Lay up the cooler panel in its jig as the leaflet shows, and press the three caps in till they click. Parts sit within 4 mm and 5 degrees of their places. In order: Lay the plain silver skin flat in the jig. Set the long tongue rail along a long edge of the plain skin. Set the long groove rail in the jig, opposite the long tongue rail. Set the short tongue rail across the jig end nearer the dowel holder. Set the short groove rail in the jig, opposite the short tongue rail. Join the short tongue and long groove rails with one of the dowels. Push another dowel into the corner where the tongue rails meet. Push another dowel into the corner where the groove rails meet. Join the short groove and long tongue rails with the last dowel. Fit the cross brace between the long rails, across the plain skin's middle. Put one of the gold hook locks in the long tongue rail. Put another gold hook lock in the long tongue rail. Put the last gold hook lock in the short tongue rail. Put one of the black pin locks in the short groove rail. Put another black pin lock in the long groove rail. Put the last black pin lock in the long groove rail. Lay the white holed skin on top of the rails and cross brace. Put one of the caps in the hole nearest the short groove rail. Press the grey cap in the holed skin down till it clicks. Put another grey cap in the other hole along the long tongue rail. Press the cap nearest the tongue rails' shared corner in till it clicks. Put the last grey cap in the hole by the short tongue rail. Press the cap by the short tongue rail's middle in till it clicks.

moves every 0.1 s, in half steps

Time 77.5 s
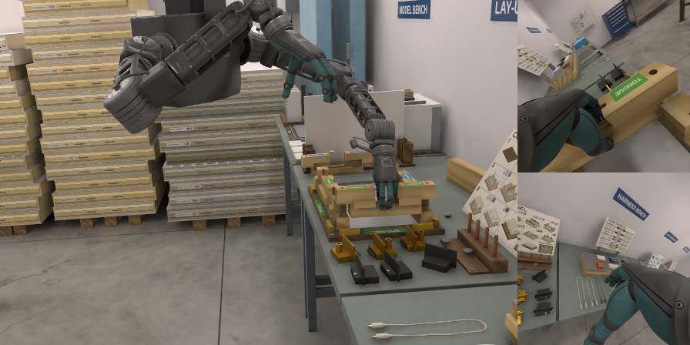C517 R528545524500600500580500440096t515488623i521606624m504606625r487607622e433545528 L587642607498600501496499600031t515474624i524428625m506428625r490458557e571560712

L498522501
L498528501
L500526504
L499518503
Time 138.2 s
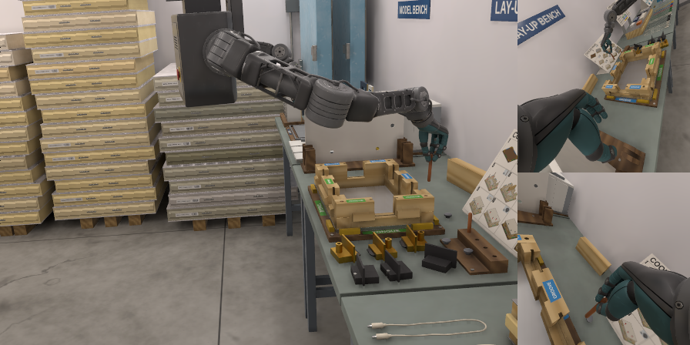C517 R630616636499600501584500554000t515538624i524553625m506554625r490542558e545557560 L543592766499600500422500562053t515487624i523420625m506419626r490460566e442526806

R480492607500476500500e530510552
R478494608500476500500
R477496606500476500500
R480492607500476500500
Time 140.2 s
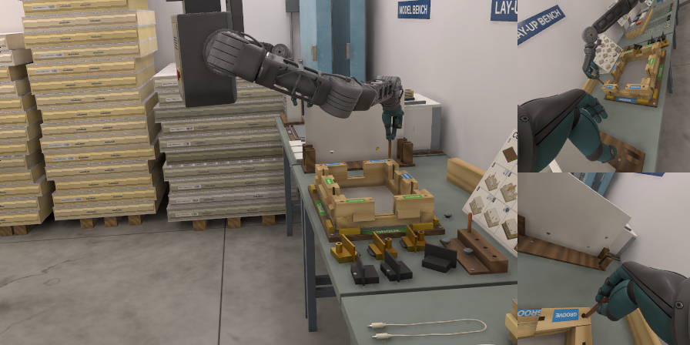C517 R616616704499600501546500589000t515538624i524553625m506554625r490542558e558560607 L543592766499600500422500562053t515487624i523420625m506419626r490460566e441526806

R501516497512500503500
R500520496510500502500
R499516498
R500512500
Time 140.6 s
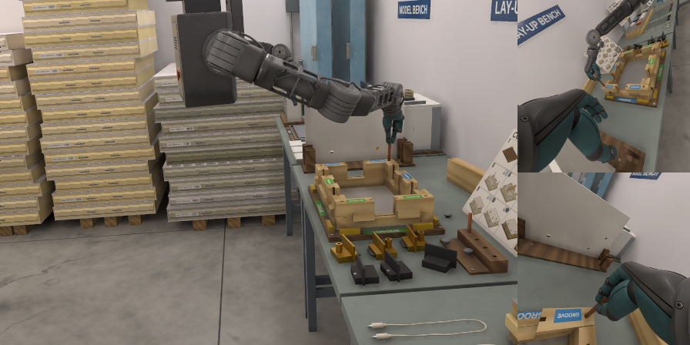C517 R616619704497600506546496589000t515538624i524553625m506554625r490542558e557563605 L543592766499600500422500562053t515487624i523420625m506419626r490460566e441526806

R500512500
R500508500501500502500
R500504500
hold
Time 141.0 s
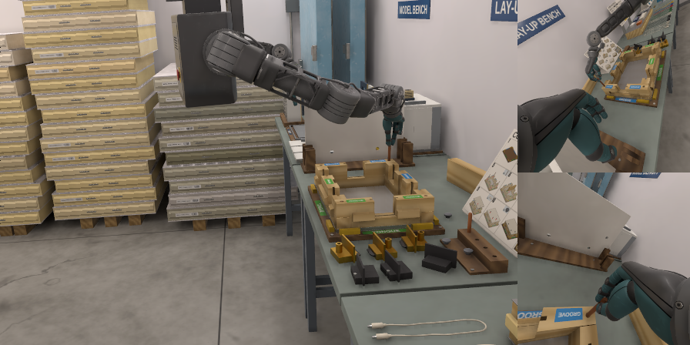C517 R616621704497600506546496589000t515538624i524553625m506554625r490542558e556564606 L543592766499600500422500562053t515487624i523420625m506419626r490460566e441526806

hold
hold
R501508502
R501518502
R501530502
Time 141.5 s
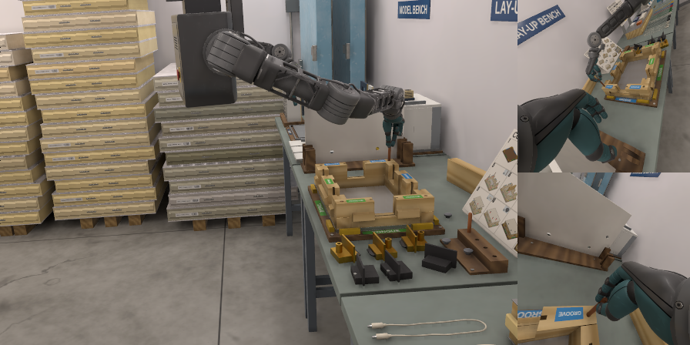C517 R616622704497600506546496589000t515538624i524553625m506554625r490542558e556565607 L543592766499600500422500562053t515487624i523420625m506419626r490460566e441526806

R501536502
R500542500
R500544500
R500538500499500498500e496506511
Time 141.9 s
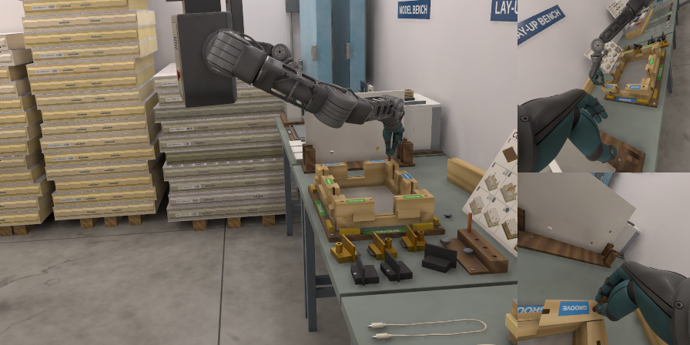C517 R616631704496600506546496589000t515538624i524553625m506553624r490542558e554568609 L543592766499600500422500562053t515487624i523420625m506419626r490460566e441526806

R500528500t500505499i499497499
R502514499t500502500i500499500m500499500
R500506500t500499500i500501500m500501500
Rt500497500i500503500m500504500
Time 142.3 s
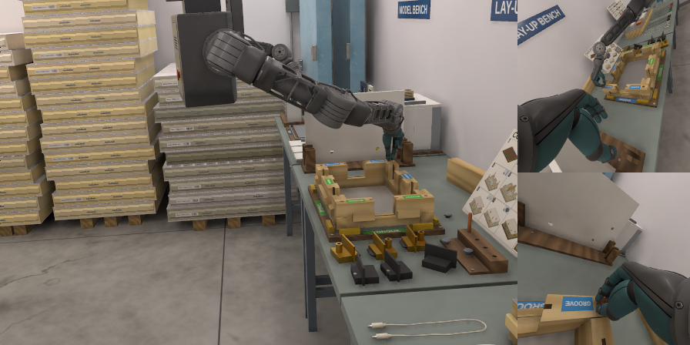C517 R616635704497600506546496589001t515537624i524554626m506553624r490542558e554568610 L543592766499600500422500562053t515487624i523420625m506419626r490460566e441526806

Rt500495500i500505500m500506500
Rt500489500i500513500m500511501r500499504
Rt500488500i500510500r500499505
Rt500488500i500506500r500499506
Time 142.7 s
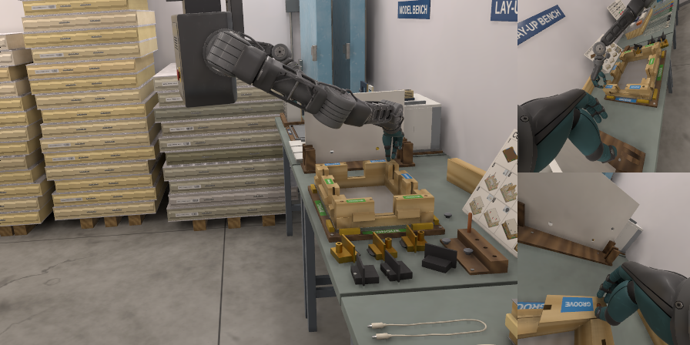C517 R616635704497600506546496589015t515532624i524563626m506562625r490541560e554568610 L543592766499600500422500562053t515487624i523420625m506419626r490460566e441526806

Rt499491500r500499504
Rr500499503
Rt499496501m501500500
hold
Rt500498501
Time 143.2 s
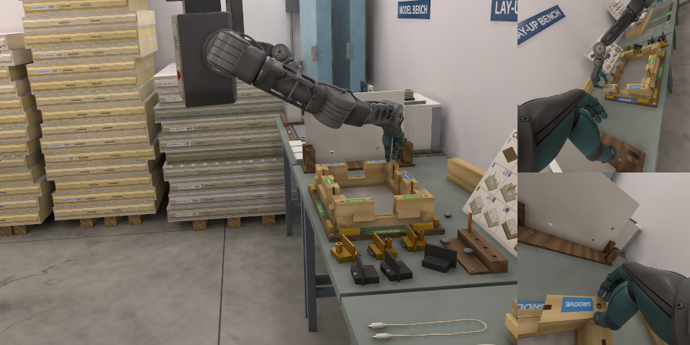C517 R616635704497600506546496589026t515524624i524566626m507565625r490540566e554568610 L543592766499600500422500562053t515487624i523420625m506419626r490460566e441526806

Rt500499501
hold
R499500498t499500501
R501486497t499500501
R502470490500502500500t499498501i499501500m500502500
R511468460500510500500t500501500
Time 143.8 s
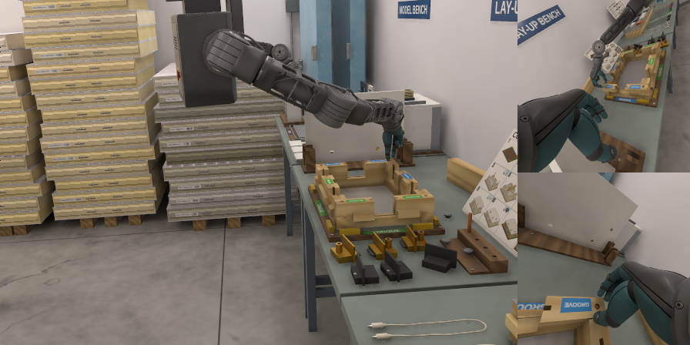C517 R616632703497600506546496589027t514524625i524566626m507566625r490540566e554567609 L543592766499600500422500562053t515487624i523420625m506419626r490460566e441526806

R518480427500518500500t500502499i500501500
R519494404500522500500
R519502400501524502500
R521504399501524502500t500501500e488496422
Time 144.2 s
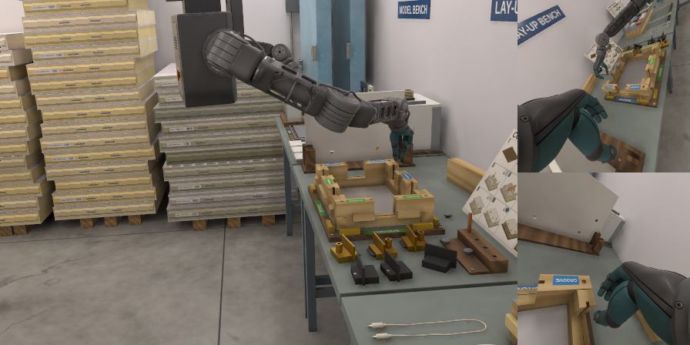C517 R620629684498600506560496580026t515526624i524567626m507567625r490540566e553567592 L543592766499600499422500562053t515487624i523420625m506419626r490460566e441526806

R523504398498524501500e486492428
R523504398498526501500e484492433
R521504399498526501500
R521504399498524501500
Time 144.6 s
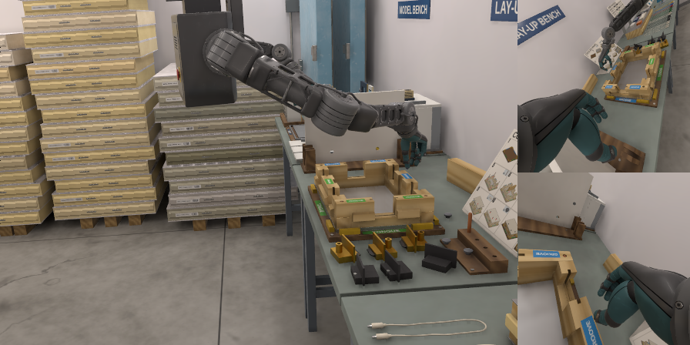C517 R625630665499600506572497569026t515526624i524567626m507567625r490540566e550566577 L543592766499600500422500562053t515487624i523420625m506419626r490460566e441526806

R522504396498524501500
R522504396500526500500
R523504398500526500500
R521506399498524501500
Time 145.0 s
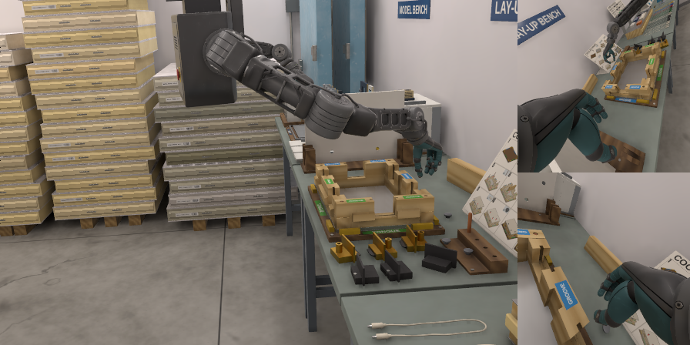C517 R630631640500600505585498552025t515526624i524567626m507567625r490540566e544564565 L543592766499600499422500562053t515487624i523420625m506419626r490460566e441526806

R521504399498524501500e482484460
R521504399498524501500e483482462
R523502398498526501500
R523504398498526501500
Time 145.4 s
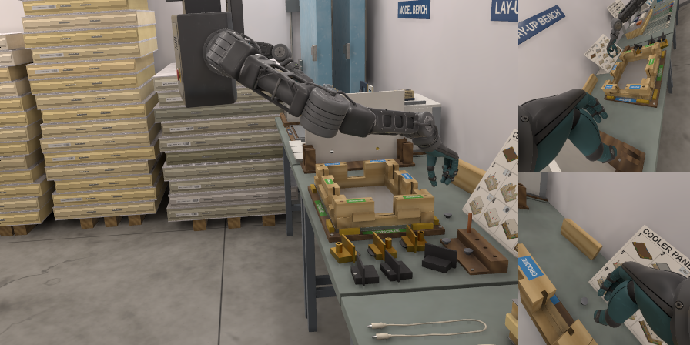C517 R635632617500600504593499535025t515526624i524567626m507567625r490540566e540561557 L543592766499600500422500562053t515487624i523420625m506419626r490460566e441526806

R522504396500524500500
R522504396500524500500
R521504399497526499500
R521504403497524499500
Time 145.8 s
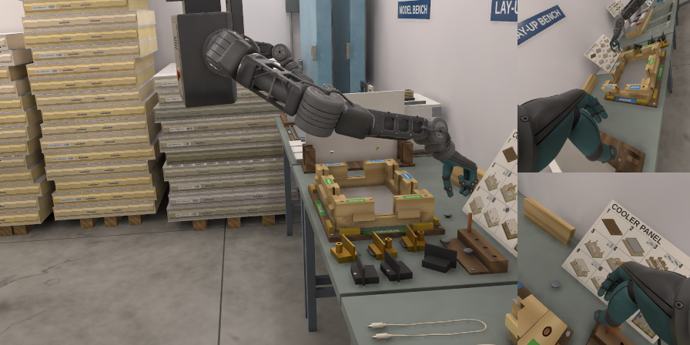C517 R640633595500600503599499517025t515526624i524567626m507567625r490540566e537560552 L543592766499600500422500562053t515487624i523420625m506419626r490460566e441526806

R520504411498522501500
R514510437500514500500
R507516471500506500500
R500516491498504501500
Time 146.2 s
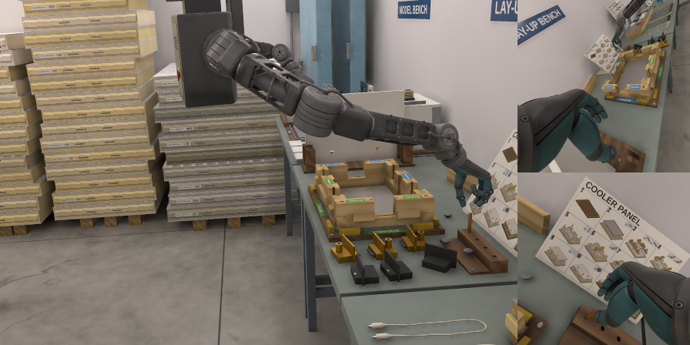C517 R643635581500600503600500506025t515526624i524567626m507567625r490540566e536560551 L543592766499600500422500562053t515487624i523420625m506419626r490460566e441526806

R500510496e503496501
hold
R503500497
hold
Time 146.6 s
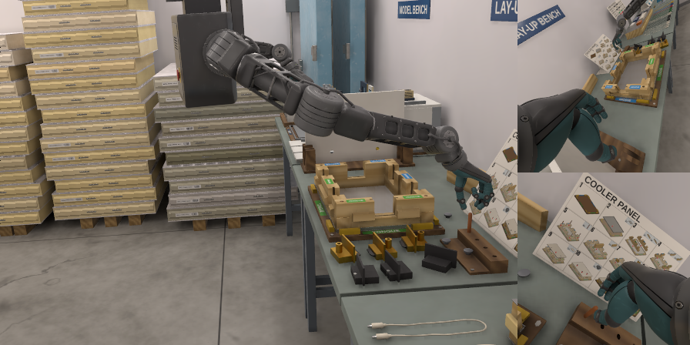C517 R643636580500600502600500505025t515526624i524567626m507567625r490540566e537559552 L543592766499600500422500562053t515487624i523420625m506419626r490460566e441526806

hold
hold
R499510498
R499520498
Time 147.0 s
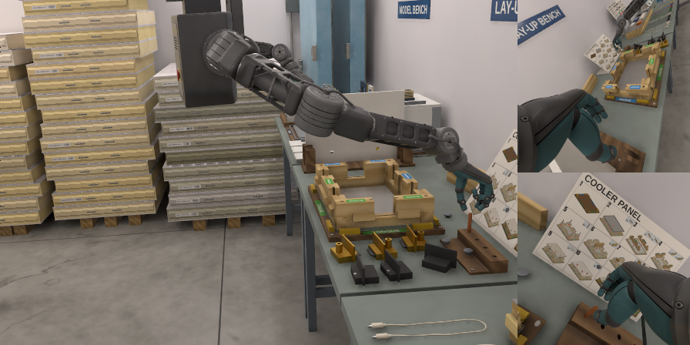C517 R643637580500600502600500505025t515526624i524567626m507567625r490540566e537560552 L543592766499600500422500562053t515487624i523420625m506419626r490460566e441526806

R497530499
R500532500501500497500
R500526500
R500518500t500504500i500496500m500496500
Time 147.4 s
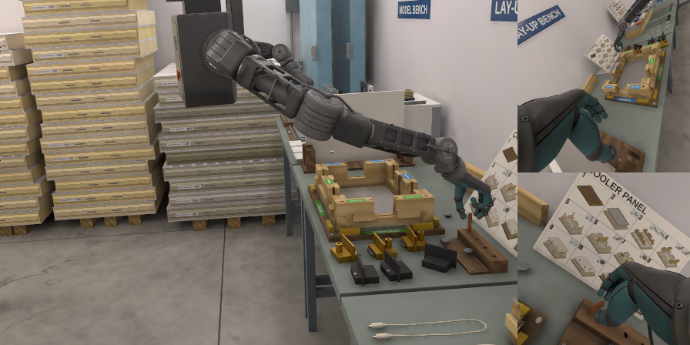C517 R643643580501600503600499505025t515526624i524567626m507567625r490540566e537562554 L543592766499600500422500562053t515487624i523420625m506419626r490460566e441526806

R500510500t501505499i499497499m500498499
R500506500t500504500i500496500m500496500
Rt500503499i500498499m500498499
Rt500500501i500499500m500499500
Rt500503500i500499500m500499500
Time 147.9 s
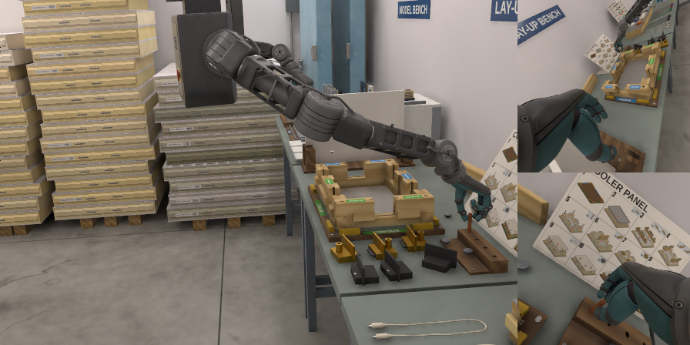C517 R643645580501600503600499505016t515532624i524562625m507563625r490540566e537563555 L543592766499600500422500562053t515487624i523420625m506419626r490460566e441526806

Ri500497501m500497501
Rt500505500i500496500m500496500
R500500500t500504500i500495500m500495500
Rt500504500i500494500m500495500
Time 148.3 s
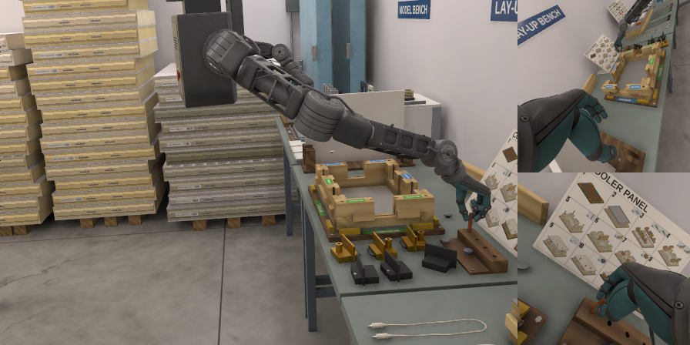C517 R643645580501600503600499505008t515536624i524559625m507559625r490540566e537563555 L543592766499600500422500562053t515487624i523420625m506419626r490460566e441526806

Rt500504500i500495500m500495500
Rt500499500i500494500m500495500
Rt500499500i500500499m500495500
Rt501505498i499497498m500499499
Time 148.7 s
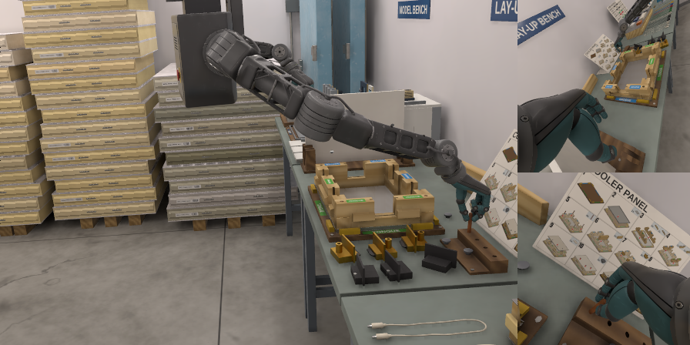C517 R643645580501600503600499505003t515535625i524554626m507553625r490540566e537563555 L543592766499600500422500562053t515487624i523420625m506419626r490460566e441526806

Rt501511497i499497498m499499498r500501498
Rt501508498i499497500m499501499r500500497
Rt501505499r500500497
Ri499496499r500500497
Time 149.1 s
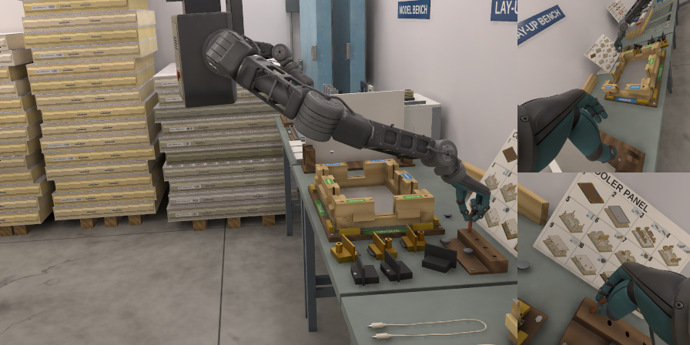C517 R643645580501600503600499505001t515538624i524555626m506553624r490540563e537563555 L543592766499600500422500562053t515487624i523420625m506419626r490460566e441526806

Rm500499500
hold
Rr500501498
R500490500
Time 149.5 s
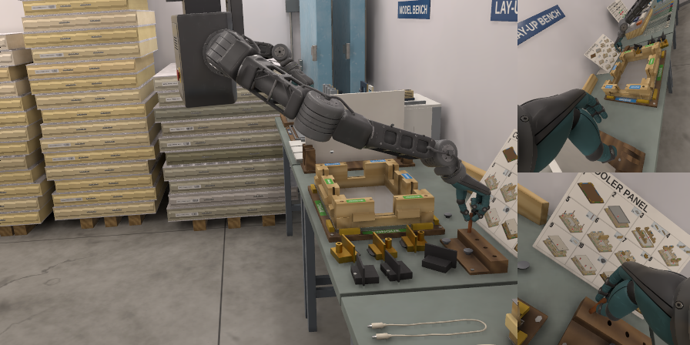C517 R643645580501600503600499505001t515538624i524555626m506553624r490541560e537563555 L543592766499600500422500562053t515487624i523420625m506419626r490460566e441526806

R500478500t501506498
R502466499i499496498
R500462500i499495498
R500460500
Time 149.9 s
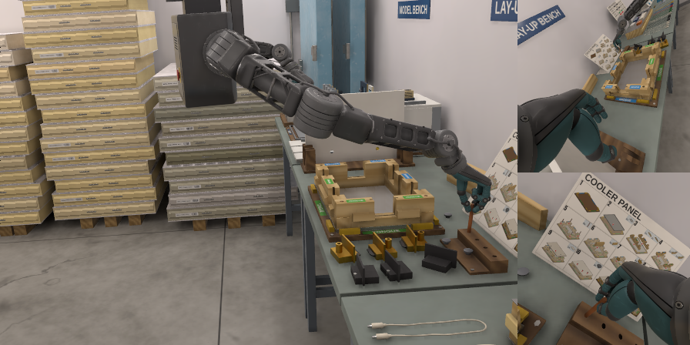C517 R643637580501600502600499505000t514539624i524555626m506553624r490541559e536560552 L543592766499600500422500562053t515487624i523420625m506419626r490460566e441526806

R498460501r500500499
R498458501
R497458503
R496460506499498503500r500501499
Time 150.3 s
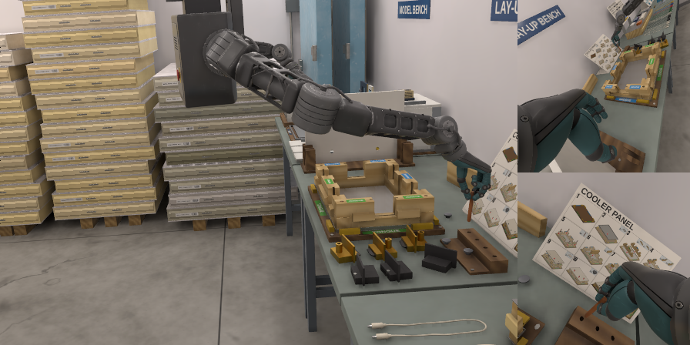C517 R642629580501600502600499505000t514539624i524555626m506553624r490541559e535557549 L543592766499600500422500562053t515487624i523420625m506419626r490460566e441526806

R495462509501496502500i498494498
R491462510500494500500
R489464514500492500500t502506499
R486464522500488500500
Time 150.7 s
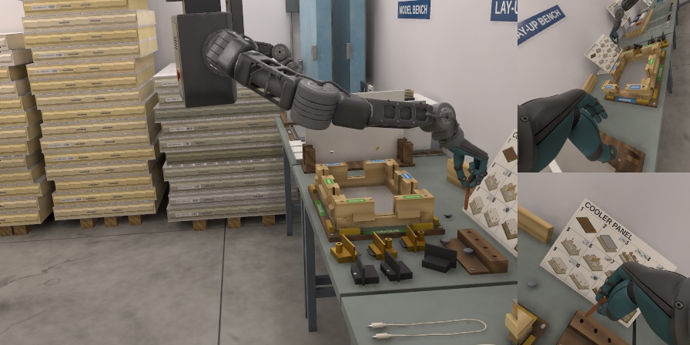C517 R640620584501600502599499511000t514539624i524555626m506553624r490542558e534554546 L543592766499600500422500562053t515487624i523420625m506419626r490460566e441526806

R478462529500484500500
R463464549500476500500e487474480
R449468568501466502500e487476481
R440480583501460502500
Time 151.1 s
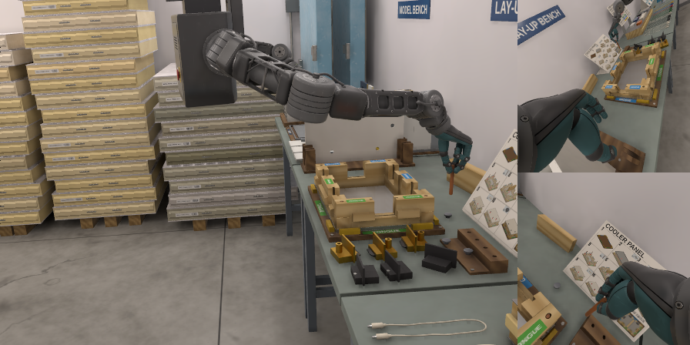C517 R631612595500600502595499531000t514539624i524555626m506553625r490542558e531549542 L543592766499600500422500562053t515487624i523420625m506419626r490460566e441526806

R437492589500456500500
R434500588500456500500
R436500587501456502500
R436500587501456502500
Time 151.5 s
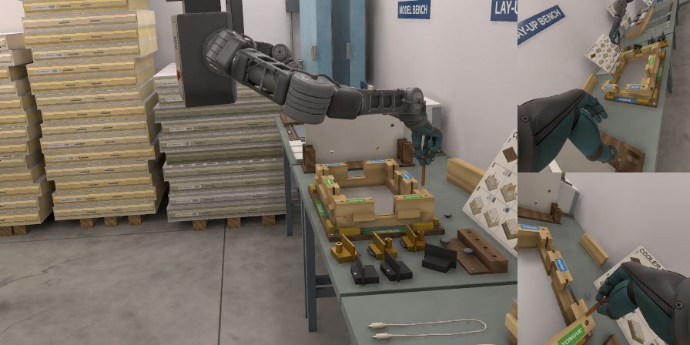C517 R617612615500600502580499560000t514539624i524555626m506553625r490542558e530550541 L543592766499600500422500562053t515487624i523420625m506419626r490460566e441526806

R436500587500456500500
R436502587500456500500
R435500590501456502500
R435500590501456502500
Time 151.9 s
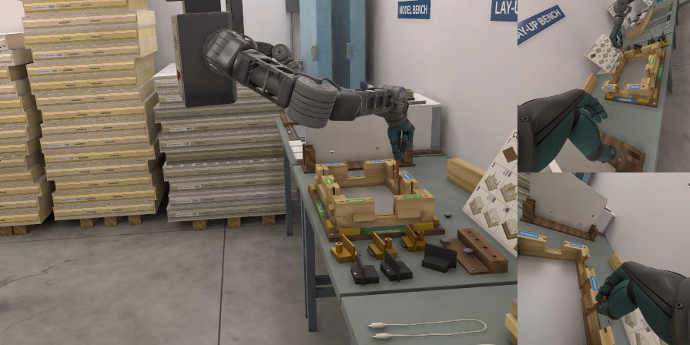C517 R603612634499600502556499583000t514539624i524555626m506553625r490542558e532553544 L543592766499600500422500562053t515487624i523420625m506419626r490460566e441526806

R436500587500456500500e525512526
R436500587500458500500
R436498587500458500500
R436500587500456500500
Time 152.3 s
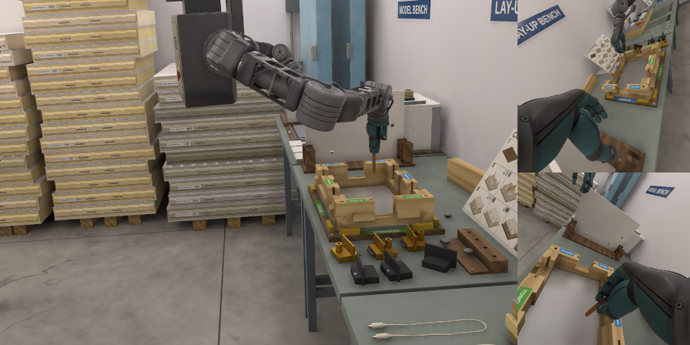C517 R589612653499600501526499597000t514539624i524555626m506553625r490542558e538556551 L543592766499600500422500562053t515487624i523420625m506419626r490460566e441526806

R434500588498456501500
R434500588498456501500
R437500589501456502500t503506498i498493498
R436500587501456502500e534516568
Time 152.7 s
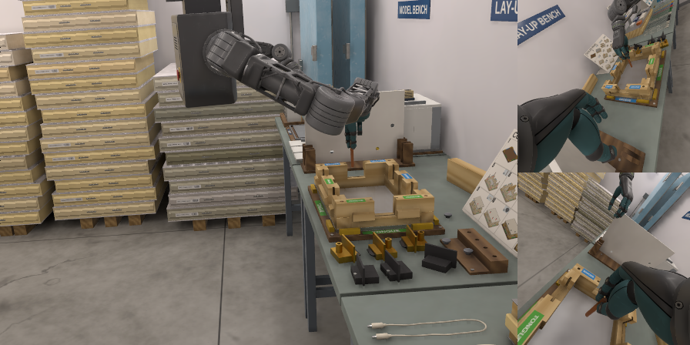C517 R575612672499600501492499600000t514539624i524555626m506553625r490542558e545562563 L543592766499600500422500562053t515487624i523420625m506419626r490460566e441526806

R436500587500458500500e534512572
R436500587499458498500
R434500588500456500500
R437500585500458500500
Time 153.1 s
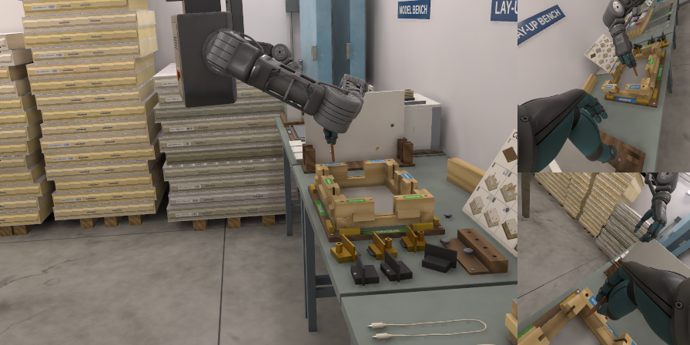C517 R562612689499600500464499593000t514539624i524555626m506553625r490542558e552565581 L543592766499600500422500562053t515487624i523420625m506419626r490460566e442526806

R444502577500462500500
R462508552500474500500
R480518524500488500500
R493518505500496500500
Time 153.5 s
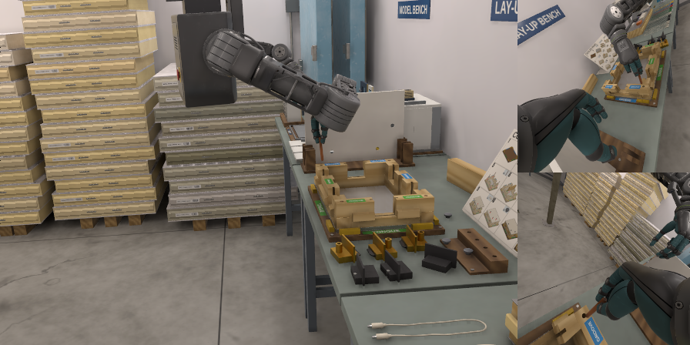C517 R553614700499600500446500584000t514539624i524555626m506553625r490542558e554567594 L543592766499600500422500562053t515487624i523420625m506419626r490460566e441526806

R497510503
R499504503
R501504502
R500502500
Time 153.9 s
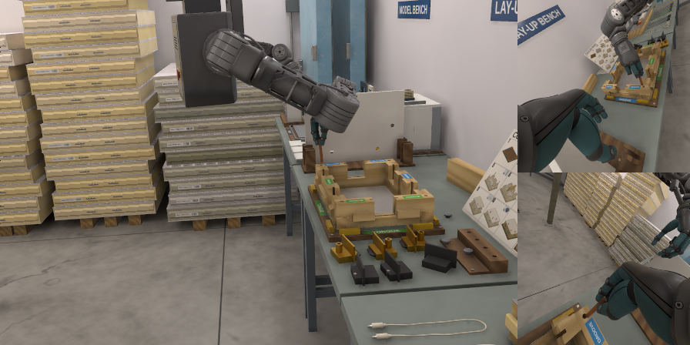C517 R553615701499600500446500584000t514539624i524555626m506553625r490542558e553568595 L543592766499600500422500562053t515487624i523420625m506419626r490460566e441526806

hold
hold
R500500500500498500500
hold
hold
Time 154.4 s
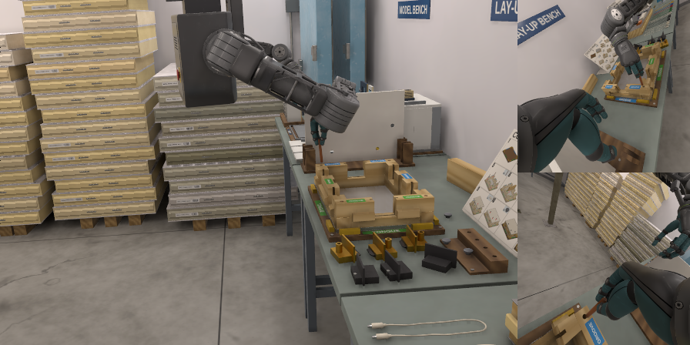C517 R553615701499600500445499584000t514539624i524555626m506553625r490542558e553568595 L543592766499600500422500562053t515487624i523420625m506419626r490460566e441526806

R505506498503500507500
R508512494504500514500
R507516495503502512500
R501514497
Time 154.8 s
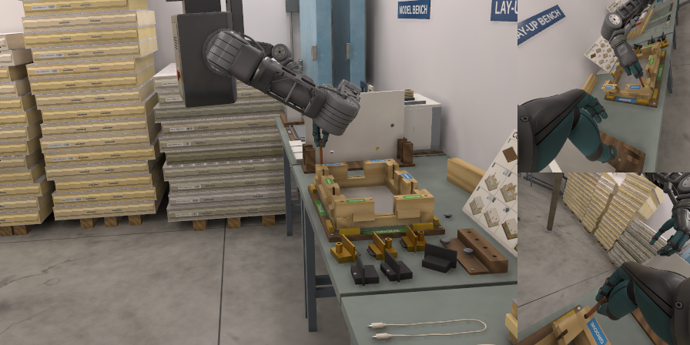C517 R554617700492600502446494584000t514539624i524555626m506553625r490542558e552570595 L543592766499600500422500562053t515487624i523420625m506419626r490460566e441526806

R500512500501500502500
R502510499
R500508500
R500504500
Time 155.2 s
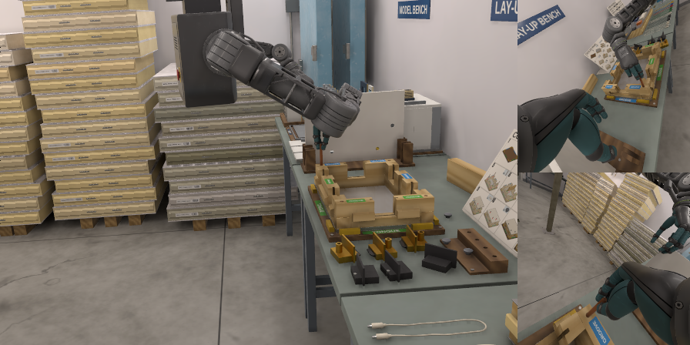C517 R554619700491600503446493584000t514539624i524555626m506553625r490542558e552571595 L543592766499600500422500562053t515487624i523420625m506419626r490460566e441526806

hold
hold
R500510500
R500520500
R497530499
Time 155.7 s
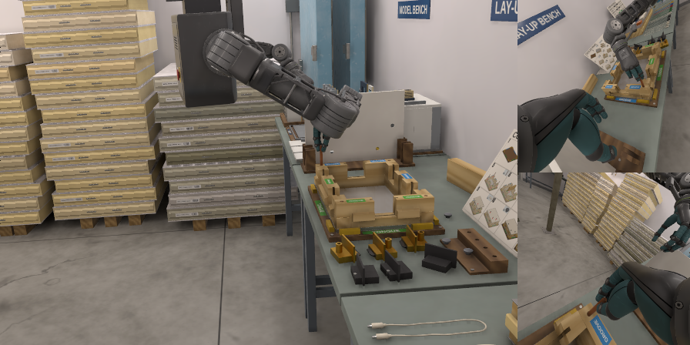C517 R554622700491600502446493584000t514539624i524555626m506553625r490542558e551572595 L543592766499600500422500562053t515487624i523420625m506419626r490460566e441526806

R497536499e497506503
R500542500
R503544501
R500540500
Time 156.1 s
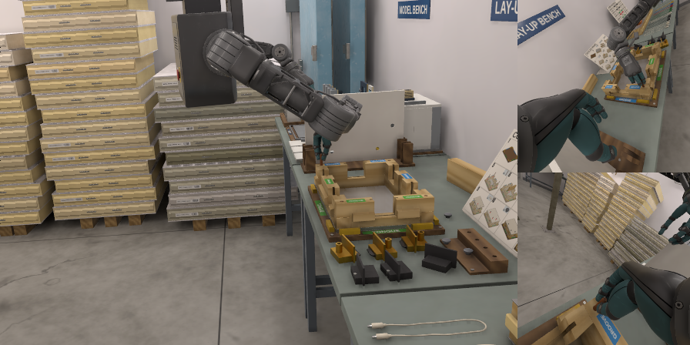C517 R554631700491600503446493584000t514539624i524555626m506553625r490542558e550574596 L543592766499600500422500562053t515487624i523420625m506419626r490460566e441526806

R499530498t502505498i499495498m501500500
R499516498t501502499i500498499m501500500
Rt500499500i500501500m500501500
Rt500497500i500503500m500503500
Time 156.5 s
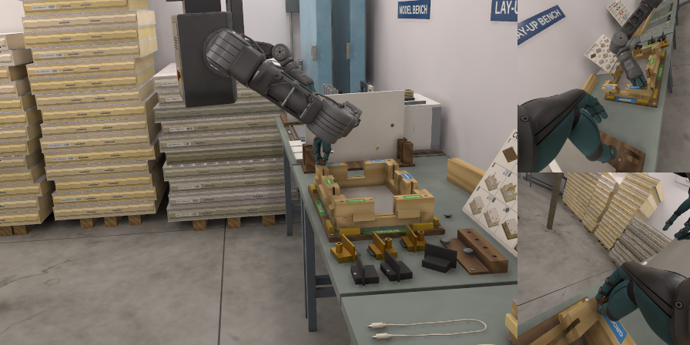C517 R554634700491600503446493584001t515538624i524556626m506553625r490542558e549575596 L543592766499600500422500562053t515487624i523420625m506419626r490460566e441526806

Rt500494500i500505500m500506500
Rt500488500i500512499m500512500r500499504
R499504498t500486501i499510499m499513500r500499505
Rt500486502i499505500m500507501r500498506
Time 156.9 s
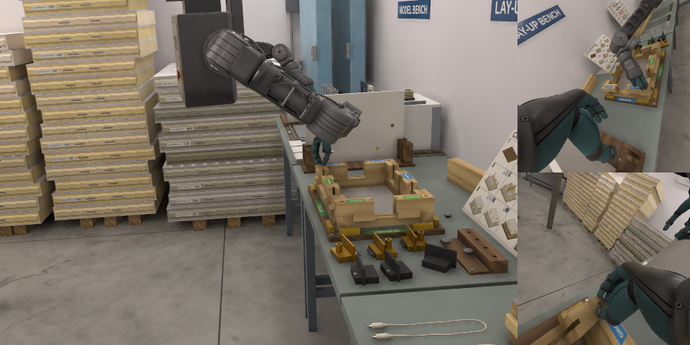C517 R553634701491600503446493584018t515533623i524566625m506565624r490541561e549575596 L543592766499600500422500562053t515487624i523420625m506419626r490460566e441526806

Rt500488502i500499500m500501501r500499504
Rt500489501r500499503
hold
Rt500490502
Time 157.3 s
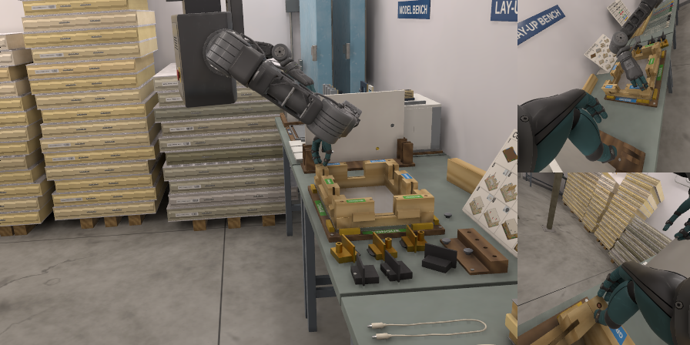C517 R553634701491600503446493584024t515526623i524565625m506566625r490540565e549575596 L543592766499600500422500562053t515487624i523420625m506419626r490460566e441526806

hold
R501502497
R502494495t499494501
R502480495
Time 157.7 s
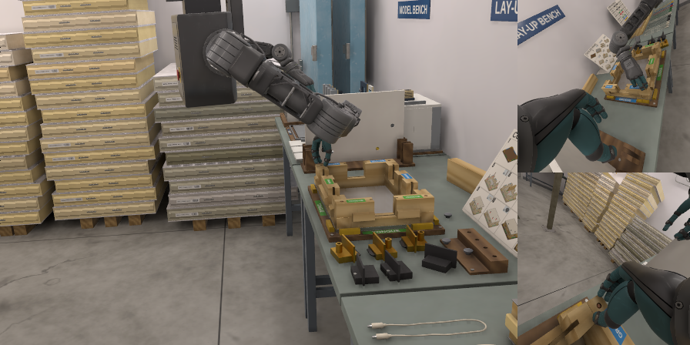C517 R553634701491600502446493584027t516523625i524565625m506566625r490540566e549575596 L543592766499600500422500562053t515487624i523420625m506419626r490460566e441526806

R502460499500500500500t499503500
R501448502t500507500
R498454501t500507499
R500468500t500505499
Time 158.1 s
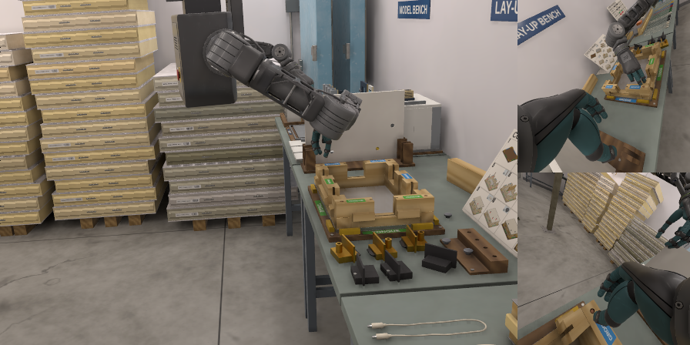C517 R554624700492600502446494584025t515526625i524565625m506566625r490540566e551572595 L543592766499600500422500562053t515487624i523420625m506419626r490460566e441526806

R500484500
R500494500t500501500
hold
hold
hold
